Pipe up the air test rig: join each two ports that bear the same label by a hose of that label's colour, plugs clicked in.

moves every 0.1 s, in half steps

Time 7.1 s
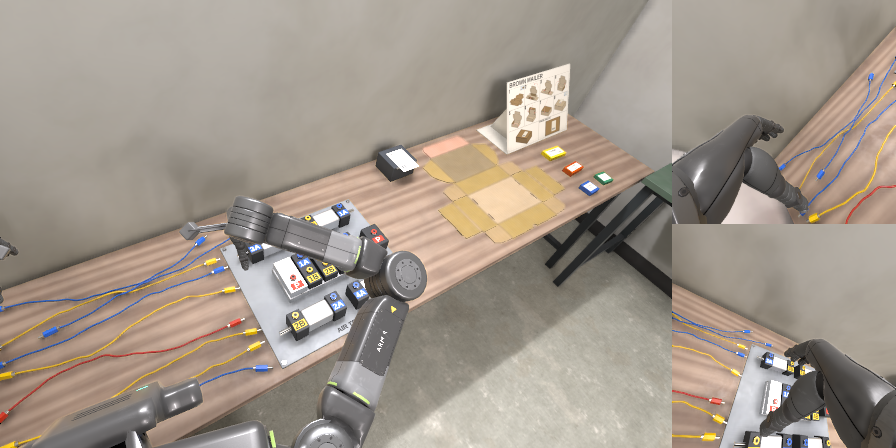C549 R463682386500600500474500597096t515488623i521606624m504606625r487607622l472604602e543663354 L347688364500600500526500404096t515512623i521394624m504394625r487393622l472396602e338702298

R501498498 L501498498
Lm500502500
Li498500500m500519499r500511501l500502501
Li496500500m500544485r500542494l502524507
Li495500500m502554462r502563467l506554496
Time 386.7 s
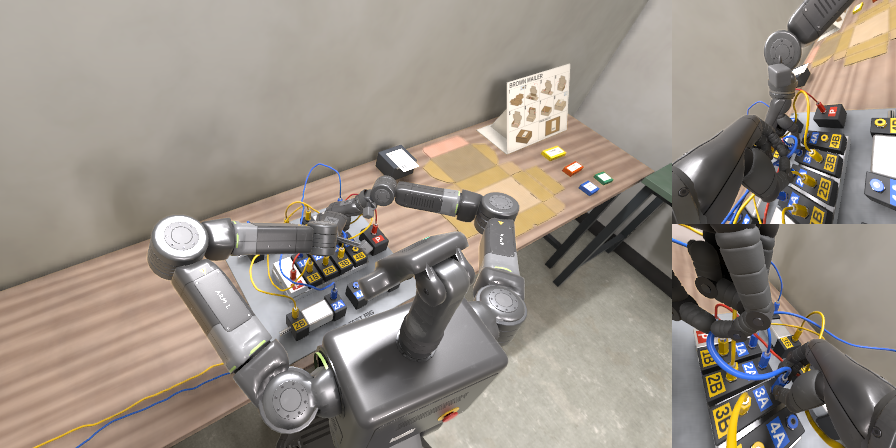C549 R520740441485596475406495534009t516535624i523559626m506559625r490543556l478542551e623685421 L520718420504598518475519405000t517462607i519448609m507455563r490457556l478458551e441652359

Rt502522491i498487495m500490495
hold
R501506496500500500500 Lt501494498i501505498m500500501r500500501
R501512496 Lt499509508i498489507m500501505r500502504l501502503
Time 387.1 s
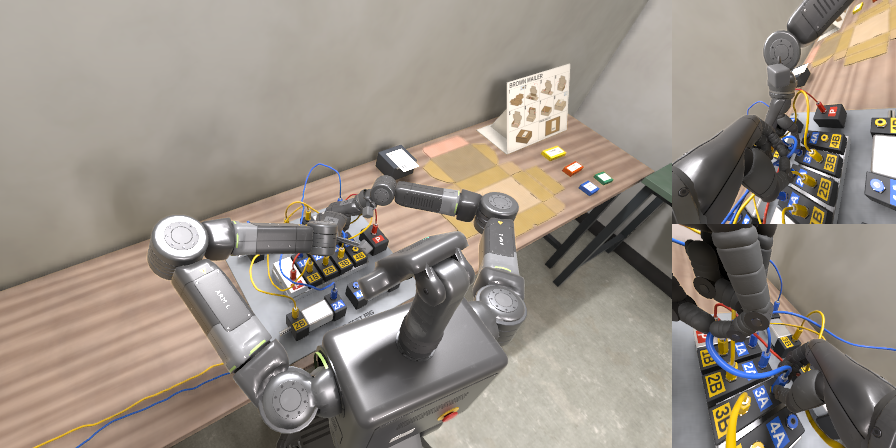C549 R520740441486596474406495534007t516536624i524558625m506559625r490543556l478542551e623686421 L520718420504598518475519405000t517462607i519448609m507455563r490457556l478458551e441652359

R502518494 Lt498525512i497474510m500502509r500502507l501502506
R502520494 Lt496527511i496469510m499500508r500502508l501502507
R504524495 Lt497521505i498476505m499500506
R504528495 Lt498511502m500500504r500501503l500501502
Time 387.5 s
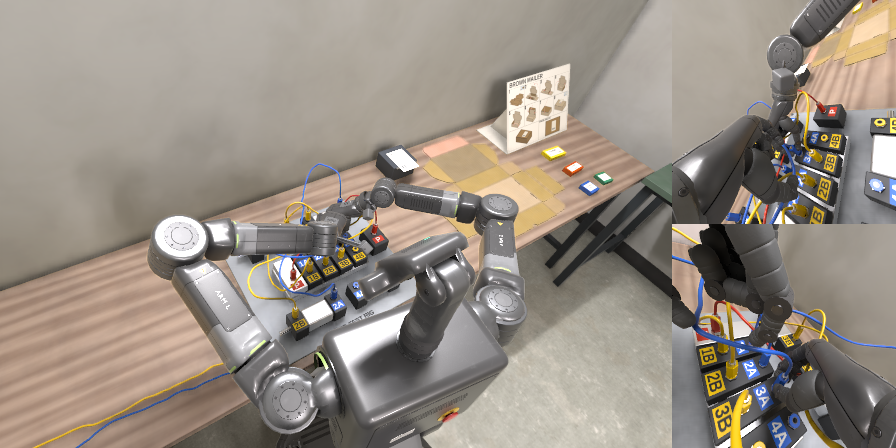C549 R521742441485596475406494534007t517537623i524558625m506560625r490543556l478542551e623687421 L520718419504598518475519405036t514488620i515417621m506456572r490460565l479461558e441652359

R503526497 Ll500500501
Lm500500501r500500501
hold
hold
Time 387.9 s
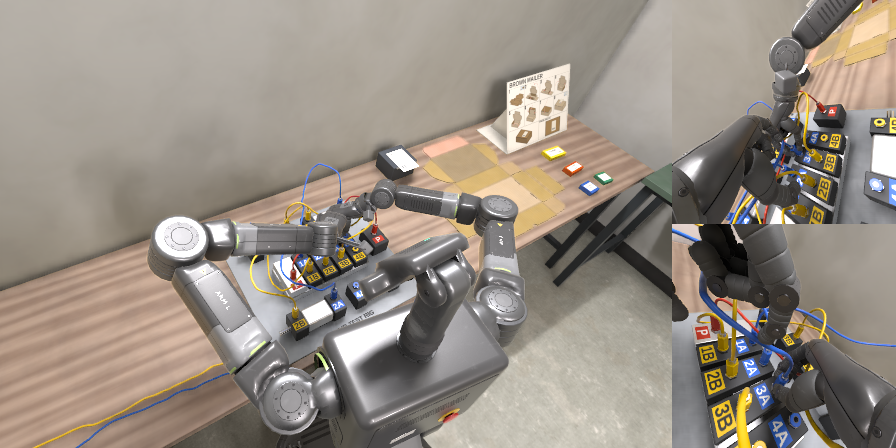C549 R521742441484596475406494534007t517537623i524558625m506559625r490543556l478542551e623687420 L520718419504598518475519405044t513493621i515413621m506456575r490460566l479461559e441652359

Lt501500499
Lt502500499
hold
L499500502
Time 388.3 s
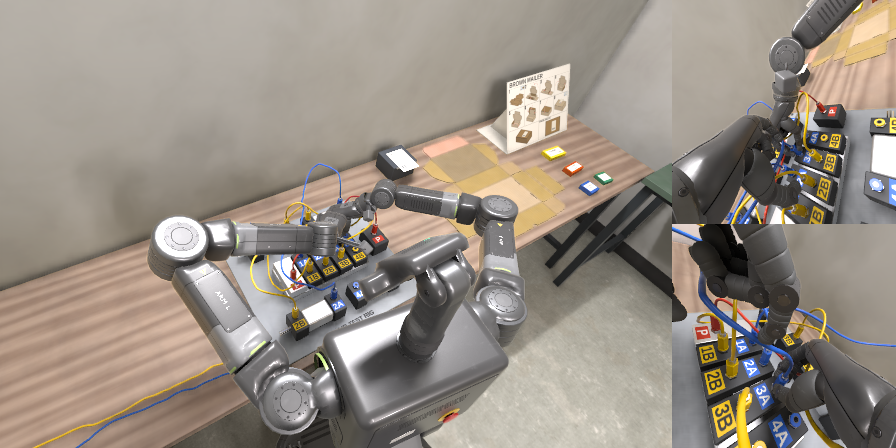C549 R521742441484596475406494534007t517537623i524558625m506559625r490543556l478542551e623688420 L520718419504598518475519405043t515493620i515413621m506456575r490460566l479461559e441652359

hold
hold
hold
hold
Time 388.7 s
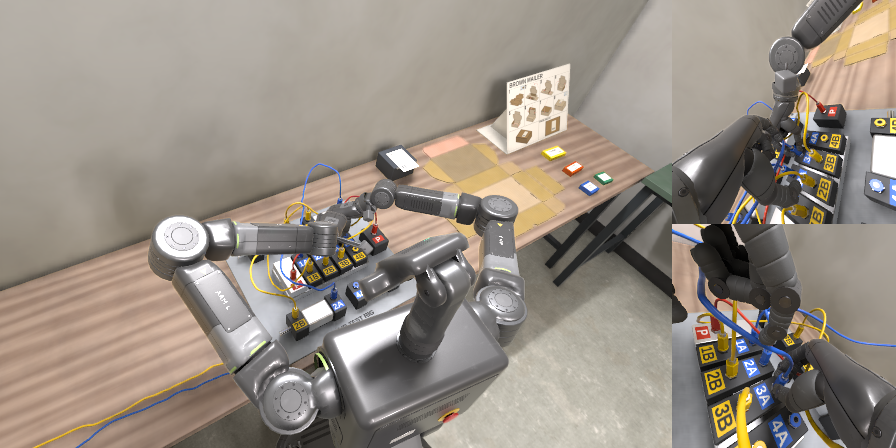C549 R521742441484596475406494534007t517537623i524558625m506559625r490543556l478542551e623688420 L520718420504598518475519405044t515493620i515413621m506456575r490460566l479461559e441652360

hold
hold
R501514496
R499508496
R499502497e495492502
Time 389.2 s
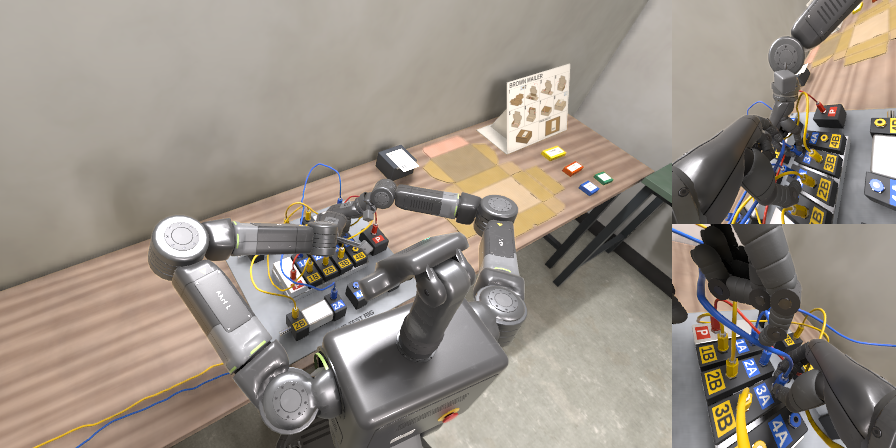C549 R521742441485596475406494534007t517537623i524558625m506559625r490543556l478542551e623687421 L520718420504598518475519405044t515493620i515413621m506456575r490460566l479461559e441652360

R497496497
R497496497
hold
hold
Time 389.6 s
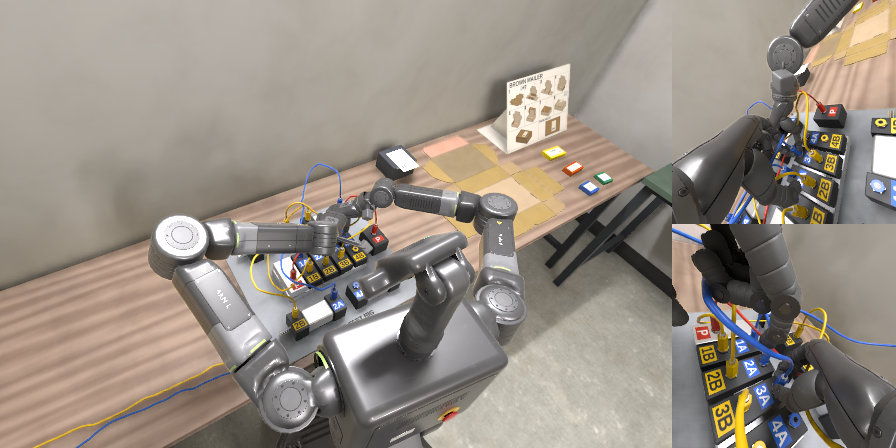C549 R521742441486596474406495534007t517537623i524558625m506559625r490543556l478542551e623686421 L520718420504598518475519405044t515493620i515413621m506456575r490460566l479461559e441652360

Rt501520493i497489496
Rt500517494i498490496m500491496 L499492497
R499498497t500510497i498496498m500496498r500499502l501499502 L499472497
Rt499497500i500504500m500504500r500497506l501497504 L498446495
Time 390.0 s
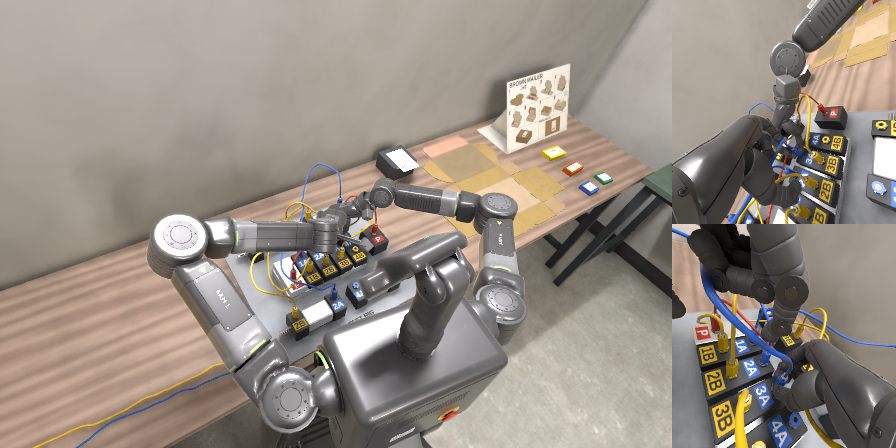C549 R521742441486596474406495534008t517536624i524559625m506559625r490542557l478541552e623686421 L520714420504598518475519405044t515493620i515413621m506456575r490460566l479461559e441651359

Rt498490500i500510500m500509500r500497509l500499505 L496418494e499448472
Rt498489501i500510500m501509501l500499504 L494398492e499436461
Rt499491501i499507500m501507501r500500505 L486392487e493442453
R500496500t500497500i499502500m500502500l500500502 L474394476e483454445
